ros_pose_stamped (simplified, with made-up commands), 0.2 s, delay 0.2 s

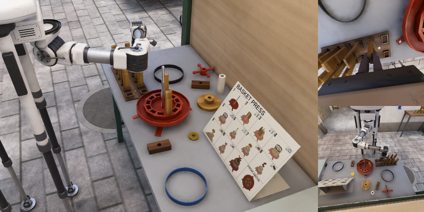R 665 180 893, 0 0 -100, -1 -100 0, 12. Base. Camera 292 -1204 1798, 25 72 -64, 94 -34 -1
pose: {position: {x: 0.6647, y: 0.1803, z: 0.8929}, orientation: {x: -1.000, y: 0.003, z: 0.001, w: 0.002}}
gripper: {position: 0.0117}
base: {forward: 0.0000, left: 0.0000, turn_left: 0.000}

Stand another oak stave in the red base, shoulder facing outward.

pose: {position: {x: 0.6652, y: 0.1801, z: 0.9044}, orientation: {x: -1.000, y: 0.003, z: 0.000, w: 0.003}}
gripper: {position: 0.0002}
